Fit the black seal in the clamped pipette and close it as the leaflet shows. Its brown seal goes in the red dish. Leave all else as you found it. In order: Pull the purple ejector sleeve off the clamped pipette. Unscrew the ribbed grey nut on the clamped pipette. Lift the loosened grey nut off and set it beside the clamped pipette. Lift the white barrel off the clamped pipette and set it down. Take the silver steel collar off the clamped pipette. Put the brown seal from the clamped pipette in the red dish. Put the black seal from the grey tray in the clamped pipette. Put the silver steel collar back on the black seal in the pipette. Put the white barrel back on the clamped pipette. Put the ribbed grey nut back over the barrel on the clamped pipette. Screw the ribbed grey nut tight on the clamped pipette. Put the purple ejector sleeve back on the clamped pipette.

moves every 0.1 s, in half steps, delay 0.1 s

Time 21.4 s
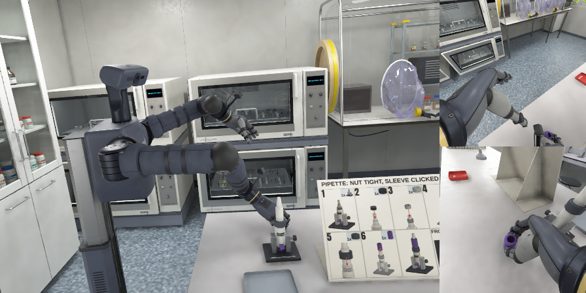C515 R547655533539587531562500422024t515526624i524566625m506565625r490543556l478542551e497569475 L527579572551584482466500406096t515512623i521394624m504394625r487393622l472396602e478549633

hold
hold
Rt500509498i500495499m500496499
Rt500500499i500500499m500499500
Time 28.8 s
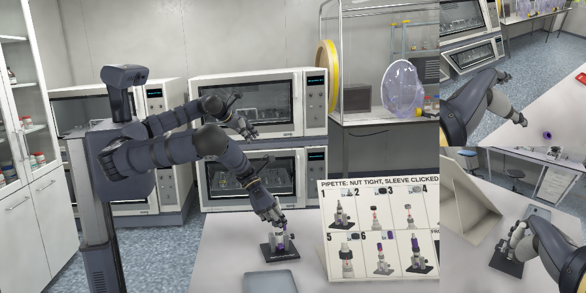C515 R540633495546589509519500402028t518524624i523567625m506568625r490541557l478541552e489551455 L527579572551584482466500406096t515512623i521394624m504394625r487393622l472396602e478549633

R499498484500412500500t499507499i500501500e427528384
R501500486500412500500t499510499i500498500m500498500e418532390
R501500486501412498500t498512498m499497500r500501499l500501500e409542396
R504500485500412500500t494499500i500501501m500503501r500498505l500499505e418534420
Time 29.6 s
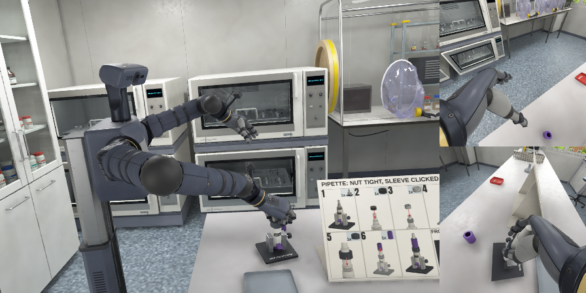C515 R539632495505589546599500488033t518521625i523569626m506569625r490541562l478540557e462559420 L526579572551584482466500406096t515512623i521394624m504394625r487393622l472396602e478549633

R506502492502470501500t490502499
R507502490500470500500r500500502
R510500490498472499500t492507499r500500502l500500501e512478514
R512500491500474497500t493508498e503510500
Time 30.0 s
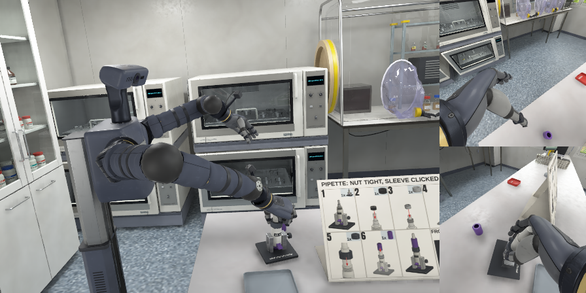C515 R538632495495588546600501509037t515517625i523569626m506569625r490541565l479540558e463554422 L526579572551584482466500406096t515512623i521394624m504394625r487393622l472396602e478549633

R510502493500474500500t493510498l500499501e497542488
R512500491500476500500t494513498
R512500494503484500500t497515498
Rt498517497
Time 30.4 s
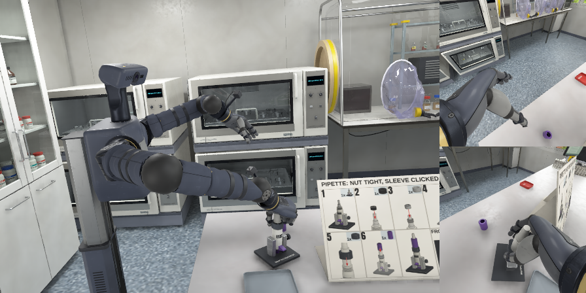C515 R538633494487588545596500528039t511515625i523569626m506569625r490541566l478539560e463561421 L526579571551584482466500406096t515512623i521394624m504394625r487393622l472396602e478549633

Rt499519497
Rt499519497
R511500496t499519496
R511500496500502500500t499514497i500503500m500503500
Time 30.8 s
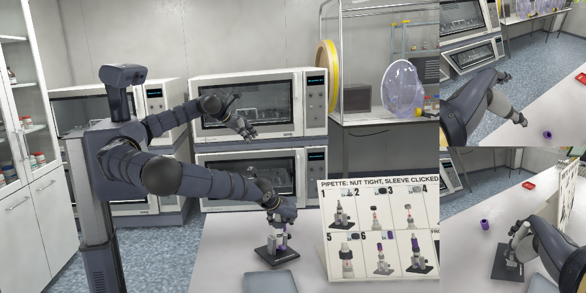C515 R538632495486588545596500529033t514521625i523569626m506569625r490541566l478539560e463561421 L526579572551584482466500406096t515512623i521394624m504394625r487393622l472396602e478549633

R509500494500510500500t498506498i500509500m500509500
R509500494500518500500t497503498e497490500
R506500495500526500500t497502498e496490499
R505498496500534500500t497504498e490500493
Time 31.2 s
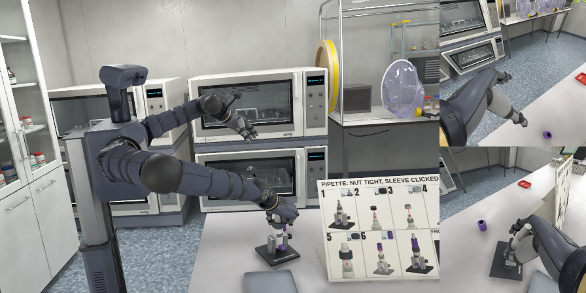C515 R538633494490589545598501520044t514518624i524577626m506578625r490541566l478539560e463559421 L526579572551584482466500406096t515512623i521394624m504394625r487393622l472396602e478549633

R504496498500536500500
R505498496500536500500t499507499
R505498496500546500500
R502498497500560500500
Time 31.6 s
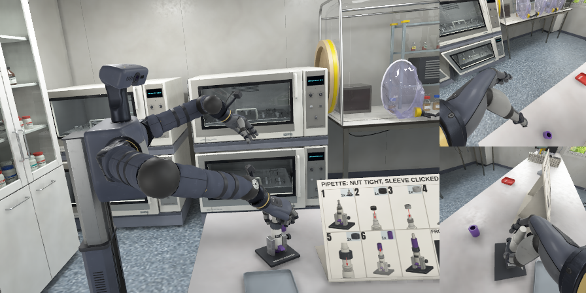C515 R538633494504589546599501489049t512515624i524578626m506578625r490541566l478539560e461562419 L526579572551584482466500406096t515512623i521394624m504394625r487393622l472396602e478549633

R504496498501568498500t501508499
R504496501501578498500t503508500
R500500503500596500500t503507500e571508556
R499500504500608500500t502505500
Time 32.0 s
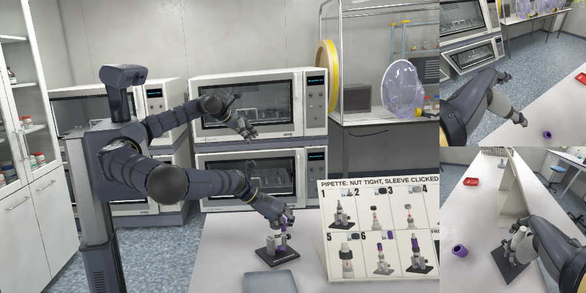C515 R538633494530588536576501435043t514520624i524578626m506578625r490541566l478539560e469566425 L526579571551584482466500406096t515512623i521394624m504394625r487393622l472396602e478549633

R500500507498612499500t502501500
R498502509497612500500t501495501
R497502510499612502500t500494501e579500625 Le500498500
R497502510499612502500t500495501e565468630 Le500498500
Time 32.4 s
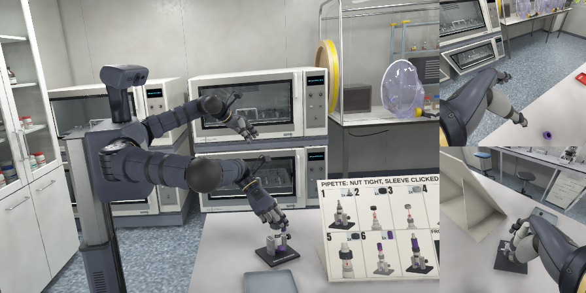C515 R539633494547588502503501400045t515518624i524578626m506579625r490541566l478539560e488569449 L527579572551584482466500406096t515512623i521394624m504394625r487393622l472396602e478549633

R500498510497612500500t500497500e549456630
R500498510499612502500e534462621
R502498511500612500500m499495499e524482611
R506496512500612500500m499493499e516508598
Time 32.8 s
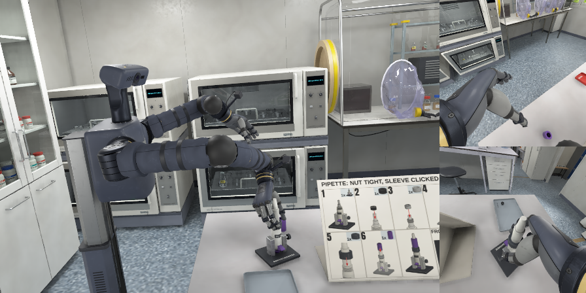C515 R539633493533588466428499430051t515515624i524579626m507584626r490541566l478539560e496561474 L527579571551584482466500406096t515512623i521394624m504394625r487393622l472396602e478549633

R508496513500608500500m499491499e508536576
R508498513500596500500m499490498e506538568 Le500502500
R504502511502576501500m498488498e500522566 Le501502498
R507500510501554498500m498487497e499512552
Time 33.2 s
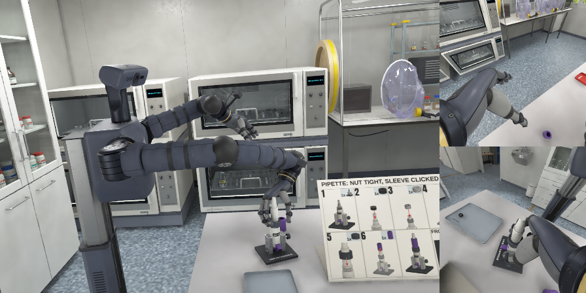C515 R538633493505588453401499487051t515515624i524579626m507585626r490541566l478539560e497567486 L526579571551584482466501406096t515512623i521394624m504394625r487393622l472396602e478549633

R507496510502528497500m498487497e499506532 Le500500500
Rm499486497
Rm500487497
hold
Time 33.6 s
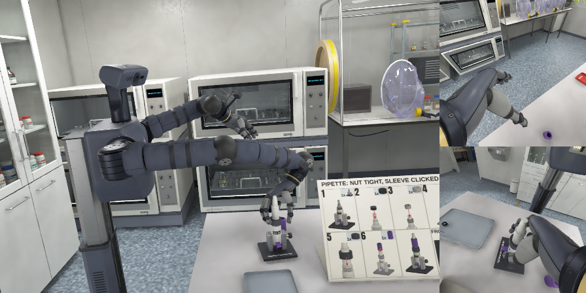C515 R539633495497588453400499504049t515515624i524578626m506580625r490541566l478539560e497568493 L526579572551584482466500406096t515512623i521394624m504394625r487393622l472396602e478549633

Rm500488497
Rt500504500i500495500m500495499
Rm500499500
Rt500505500i500494500m501500500
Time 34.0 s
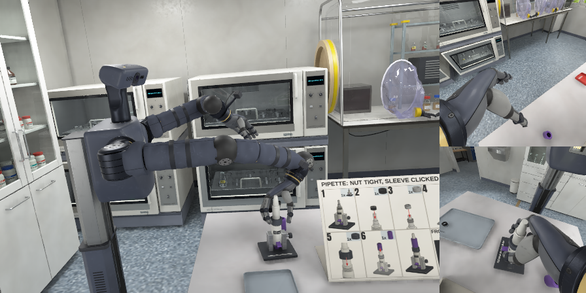C515 R539632495497588453400499504046t515517624i524576626m506580625r490541566l478539560e497568493 L526579572551584482466500406096t515512623i521394624m504394625r487393622l472396602e478549633

Rt500504500i500494500m500499500
Rt500504500i500496500m500499500
Rt500504500i500499500
Rt500507499i499495499m500495499
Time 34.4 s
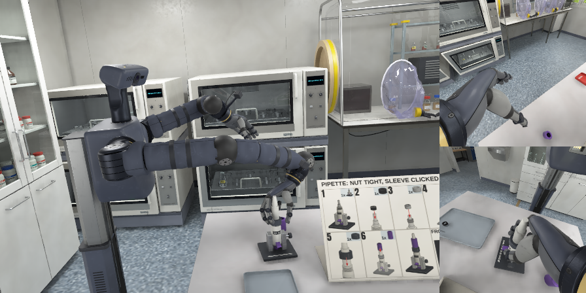C515 R539632494498588453400500504040t515523624i524571626m506584626r490541566l478539560e497568493 L526579572551584482466500406096t515512623i521394624m504394625r487393622l472396602e478549633

Rt501519495i499489497m500488497r500500497l501501498
R500500503t503530489i498482495m500481495l501501497
Rt503528488i498482494m499481495r500500497
Rt502520492i498484495m499482495r500500497l501500498
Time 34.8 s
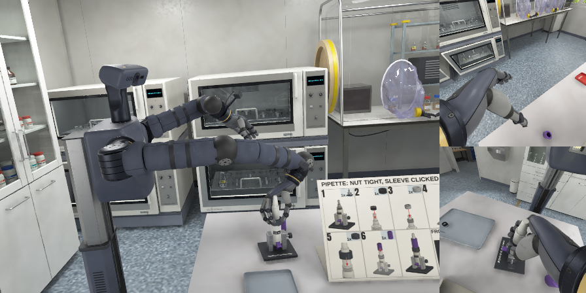C515 R539633494498588453400500505017t517539621i523563624m507579625r490541563l479540557e497568493 L526579571551584482466500406096t515512623i521394624m504394625r487393622l472396602e478549633

Rt500509497i499495499m499485497l501500498
R501498508500498500500t498500501i500502502m500489499r500500497l500500498
R500498510500482500500t498496501i501505502m500492499l500500498e501488496
R498500509500462500500t497494502i501505502m500493499r500501497l500500498e498476476
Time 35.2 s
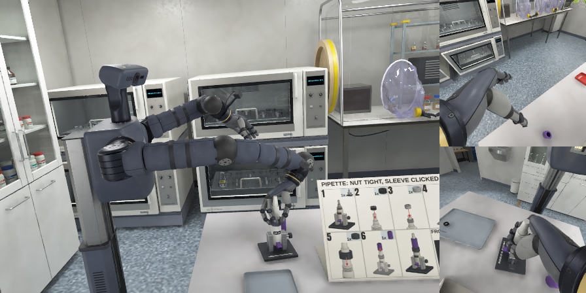C515 R539632494499588453400499502015t517539621i523559624m506579626r490540560l479540555e497568492 L526579571551584482466500406096t515512623i521394624m504394625r487393622l472396602e478549633

R498500506501438498500t497494502i501505502m500495499l500501498e498458463
R496498502501418498500t497494501i500503501m500496499
R496498499500410500500t498495501i499500500m500498500r500501500l500501500e491450448
R495498496500410500500t500499500i500497499m500497500r500500502l500500501
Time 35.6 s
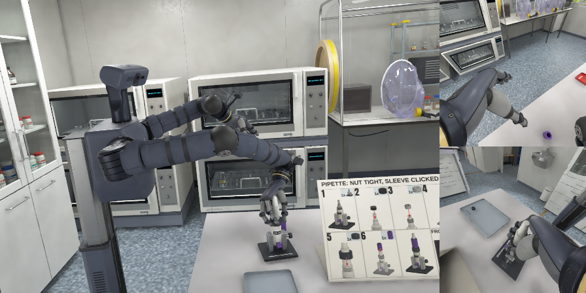C515 R539633494523588458412500452023t515531623i524564626m506575625r490541558l478541553e497559486 L527579572551584482466500406096t515512623i521394624m504394625r487393622l472396602e478549633

R496498495502410501500t501494501i500506500m500495501r500499508l501498507
R495498494502410501500t501494501
R495500494500412500500t499494500e480476427
R496500495500410500500t499496500i500502500e477506402
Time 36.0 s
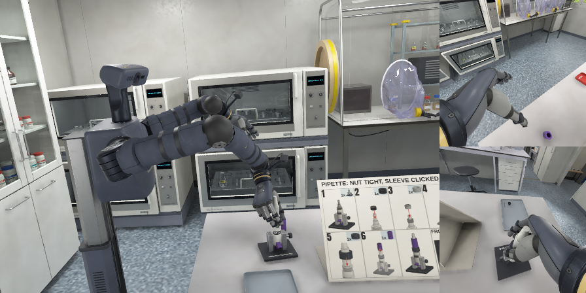C515 R540632494545588486472500404032t517523625i524569625m506570626r490540566l479539559e493548469 L527579572551584482466500406096t515512623i521394624m504394625r487393622l472396602e478549633

R498500493502410501500e468528383
R499500492500410500500t496501500e456528379
R497500490500410500500t495504500e444528382
R496500492500410500500t493506499e431526385
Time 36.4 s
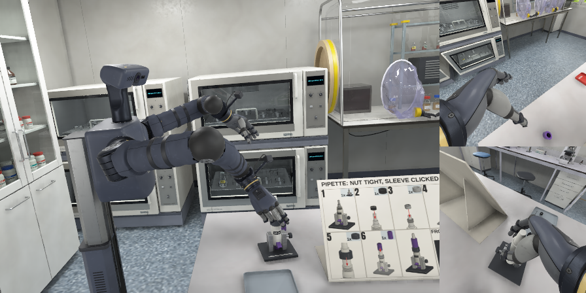C515 R541632495543588519539500408035t521519625i524569625m506570626r490540566l479539560e484553444 L527579572551584482466500406096t515512623i521394624m504394625r487393622l472396602e478549633

R497502490500410500500t490506499e419534386
R500502487500410500500t489507499e413542396
R500506483499410502500t487505499e415540413
R502508481499414502500t485502499e434520442
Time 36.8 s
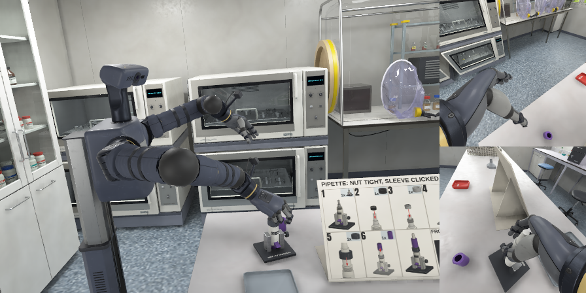C515 R540631496521588541589500454027t522528624i524569625m506570626r490540566l479539560e467561424 L526579572551584482466500406096t515512623i521394624m504394625r487393622l472396602e478549633

R503510482502434501500t484499499
R502512484502456501500t482496499
R502512487499466502500t482495499
R502514487498466503500t481493499
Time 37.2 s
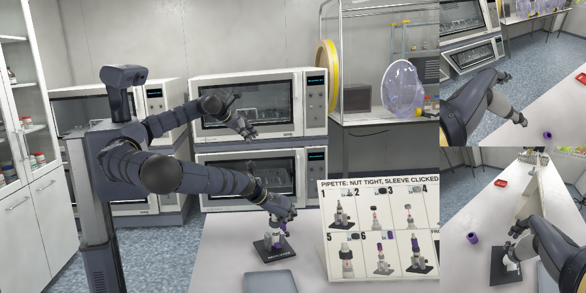C515 R540631496505588547599499490023t521532623i524569625m506570626r490540566l479539560e462560420 L526579572551584482466500406096t515512623i521394624m504394625r487393622l472396602e478549633

R502516484498466503500t480491499
R503516482499468502500t480489500e510486510
R506516485499470502500t478486500e506514502
R508516489499472502500t481489499e502540494
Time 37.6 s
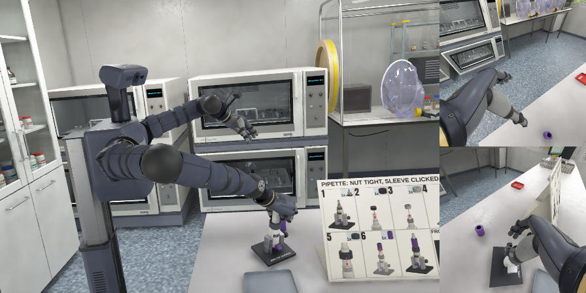C515 R539631495493589546599499517035t508519624i524569625m506570626r490542565l479539560e463555422 L526578572551584482466500406096t515512623i521394624m504394625r487393622l472396602e478549633

R509514494500476503500t490499498e500546493
R507514500t496504499r501497502
R506514505501496506500t498506500r501497502 L505502506
Rt501508500
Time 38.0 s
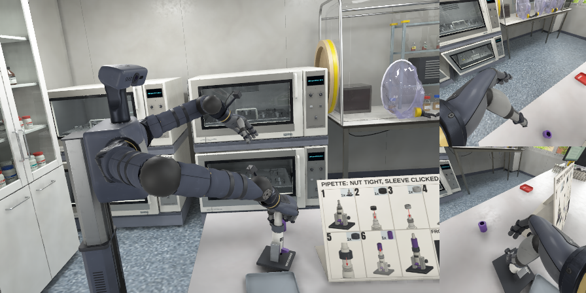C515 R539631494489589545596498528040t505515624i524569625m506570626r490542565l479539560e463561421 L526578571551584482466500406096t515512623i521394624m504394625r487393622l472396602e478549633

Rt502510500r501497503
R506514499t503511499r501497502 L507504498
R504514498501502506500t503505499i500506500m500506499 L508504496
R504514498501510506500t503500499i500509500m500509499r501497503e500500500
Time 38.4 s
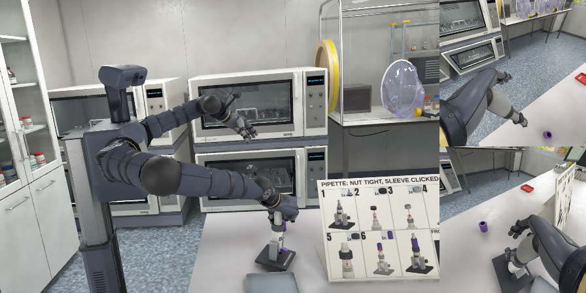C515 R539631494489589544596498528035t509519624i524570625m506570626r490541565l479539560e463561421 L526578572551584482466500406096t515512623i521394624m504394625r487393622l472396602e478549633

R501514498502520507500t502498500e497500498
R498514499502528507500t502497500m500504500r500497503e497498498
R499514502502534507500t502498500r500497503e498498499
R500512503502538507500t502499500r500497503e502502501
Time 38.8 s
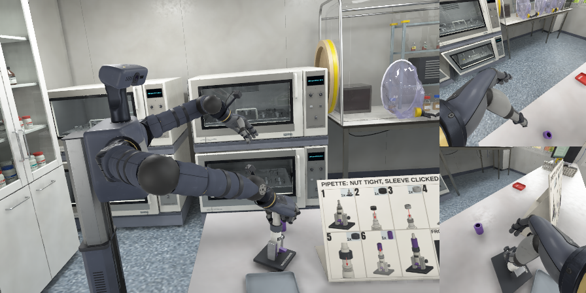C515 R539631494498589546599498510048t514516624i524578625m506579625r490540566l479539560e461559420 L526579571551584482466500406096t515512623i521394624m504394625r487393622l472396602e478549633

R502512501502540507500e500516497
R500510500502550507500r501498502e504524501
R498510499502564507500t501501501
R499508502502570504500 L502500501
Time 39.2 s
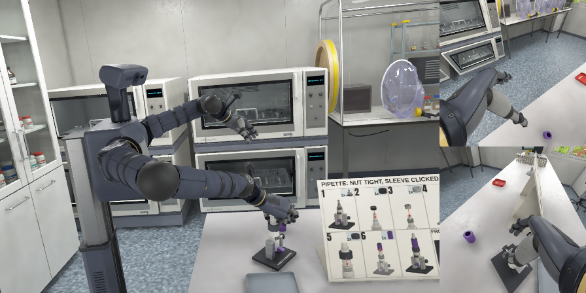C515 R539632494514589544596498473049t515514624i524578625m506579625r490540568l479539560e461564419 L526579571551584482466500406096t515512623i521394624m504394625r487393622l472396602e478549633

R499506504503584502500
R500504507505600504500r500498499e581506569
R495506514505610504500t500502500
R495506519502612504500t500502500
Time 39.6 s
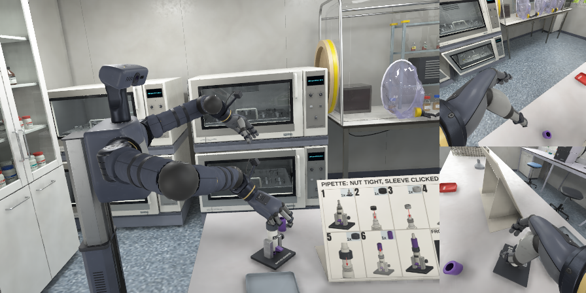C515 R539632492537588530565499424049t515515625i524578625m506579625r490540569l479539560e471566426 L526578571551584482466501406096t515512623i521394624m504394625r487393622l472396602e478549633

R497506520500614503500e589516625 Le500500500
R501506516500614503500r501498497e577490634 Le500500500
R502506514500612503500e562468637
R506502509499614502500t499500500r500498498e545462632
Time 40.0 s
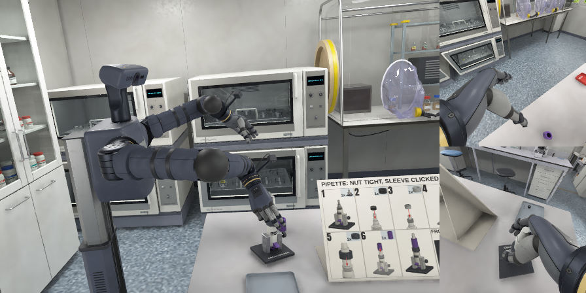C515 R539632494547588495488500401047t516516625i524578625m506579625r491539567l479539560e489566451 L526579572551584482466500406096t515512623i521394624m504394625r487393622l472396602e478549633

R506498509499614502500t499499500r500499498e530466623
R510496510500614500500r500500499e521502604
R512498507500612500500e512536580
R508504503500606503500r500501500e509544574
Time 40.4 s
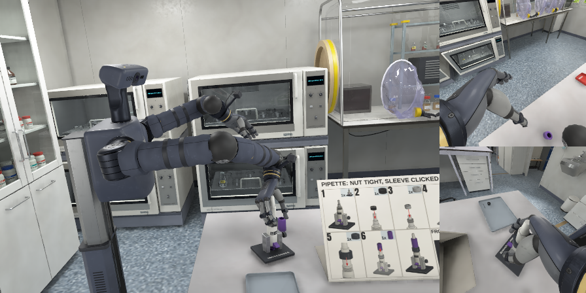C515 R539632494524588458413500452050t515516625i524578625m507583626r491538565l479539560e497564480 L526579572551584482466500406096t515512623i521394624m504394625r487393622l472396602e478549633

R505504506502590504500m499494500r499501500e503528575 Le500500500
R504504511503572502500m498493499r499501500e500516573 Le500502500
R506500509503546500500m498493499r500501501e499512552 Le500502500
R508498503501520498500r500501501
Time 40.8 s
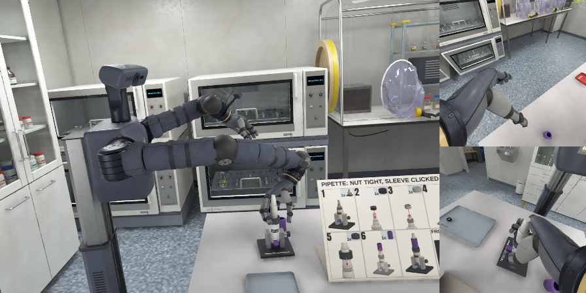C515 R539632495500588452400500500048t515515625i524578625m507579626r490539565l479539560e497567491 L526579572551584482466500406096t515512623i521394624m504394625r487393622l472396602e478549633

Rm499496499
hold
hold
R500500500
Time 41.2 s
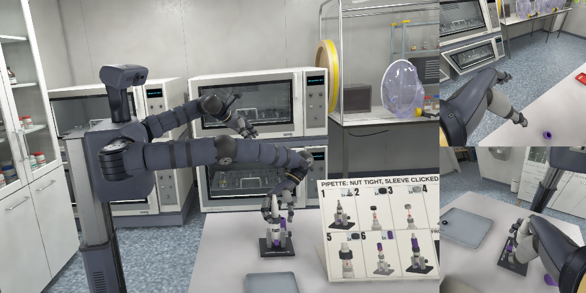C515 R539632495499588452400500504048t515515625i524578625m506579626r490540566l479539560e497568494 L526579572551584482466500406096t515512623i521394624m504394625r487393622l472396602e478549633

Rt500505500i500495500m500499500
hold
Rt500505500i500495500
Rt500505500i500495500m500499500
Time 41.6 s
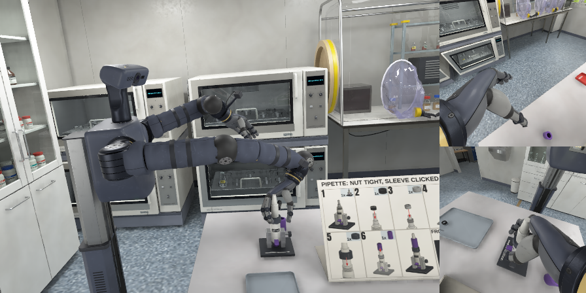C515 R539632495498588452400500504042t515519625i524574625m506579626r490540566l479539560e497568494 L526579572551584482466500406096t515512623i521394624m504394625r487393622l472396602e478549633

Rt500502499i500499500m500498499
Rt501513497i499495499m500492498r500501498l500501499
Rt502524492i499489497m500486496r500500497l500500497
Rt504533487i498483495m499481494r500500497
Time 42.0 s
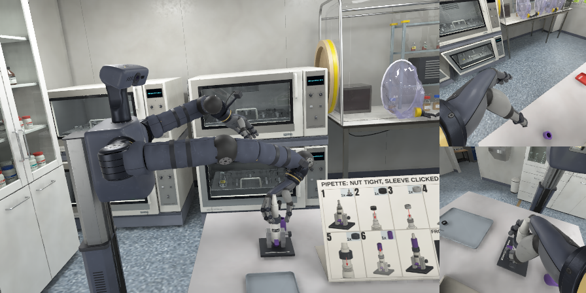C515 R539632495498588452400500504024t516533622i523567624m507577625r490540564l479539558e497568494 L526579572551584482466500406096t515512623i521394624m504394625r487393622l472396602e478549633

Rt503523490i499488496r500500497l501500497
Rt501510497i499492498m499483495r500500497l501501497
R504500498503494500500t497474510i502511504m500497502r500501504l500500503
R501500498503476500500t497474509l499500503e505482481
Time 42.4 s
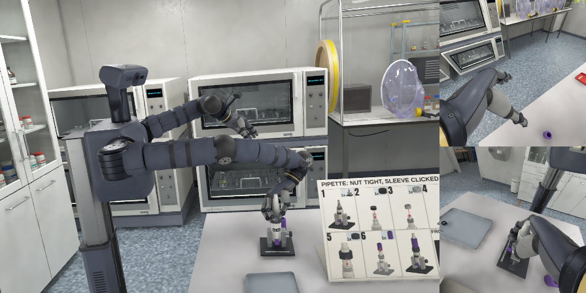C515 R539632495499588452400500501003t518547618i522560623m506571625r490540562l479539556e497567494 L526579572551584482466500406096t515512623i521394624m504394625r487393622l472396602e478549633

R498500496502454501500t497475506r499501506e502474464
R496500495502430501500t499491501i500503500r499500504l500500502e497462450
R494500495503416500500m500497500l501500501
R492498494503410500500m500499500
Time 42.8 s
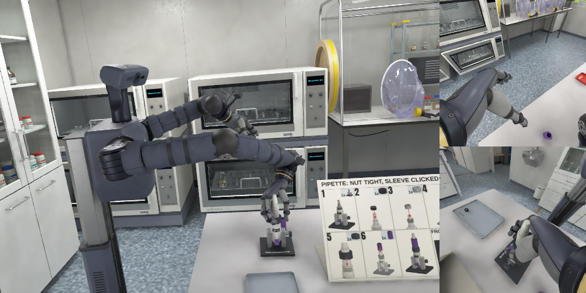C515 R539632495518588456408500461030t515524624i524569625m506569626r490540567l478539559e497562487 L527579572551584482466500406096t515512623i521394624m504394625r487393622l472396602e478549633

R492498491502410501500m500500499
R493500490502410501500m500501499
R496500489499412502500r501500500e482466434
R493502490500410503500r501500499e480494407
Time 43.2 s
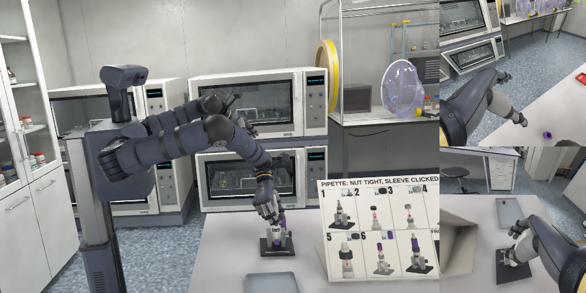C515 R539632495543588481462499408030t517524624i524569625m506569625r490540568l479539560e493548473 L527579572551584482466500406096t515512623i521394624m504394625r487393622l472396602e478549633

R494504488502410501500r500500498e473514387
R492504487503410500500t496501500e463526379
R494504485503410500500t494502500e449536371
R495506486503408500500t492502500e435534373
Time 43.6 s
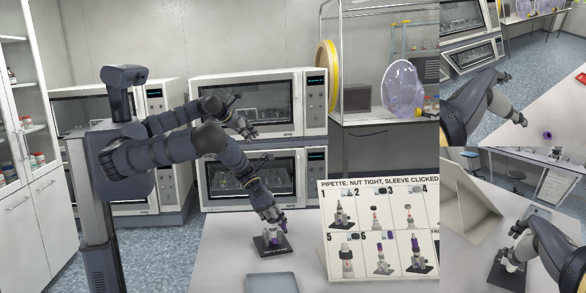C515 R539631495545589509521500402031t521524624i524569625m506569625r490540566l479539559e489550455 L527579572551584482466500406096t515512623i521394624m504394625r487393622l472396602e478549633

R496508485502408501500t490502500e422536378
R496510482500408500500t488501500e411544385
R498512483500408500500t486500500e407550397
R499516482499408502500t484499500e416548422
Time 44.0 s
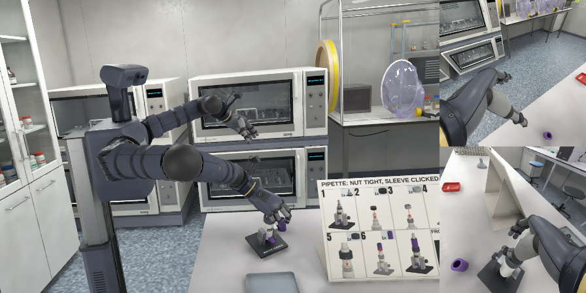C515 R539630496529588537579500438027t524527624i524569625m506569625r490540566l479539559e473557430 L526579572551584482466500406096t515512623i521394624m504394625r487393622l472396602e478549633

R501516478499418502500t482497499
R502514481500440500500t481495499
R501514486500458500500t480491499
R501514488502464501500t480491500
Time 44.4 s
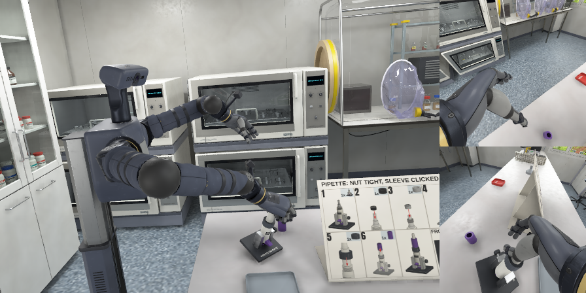C515 R539630495506588546599500487023t520531623i524569625m506569625r489540566l479539559e461561419 L526579572551584482466500406096t515512623i521394624m504394625r487393622l472396602e478549633

R504516488500464503500t480489500r501500500
R508516486499464502500t481489500e510490507
R506518485499466502500t483489499e506514502
R504516488499468502500t488489499e502536497
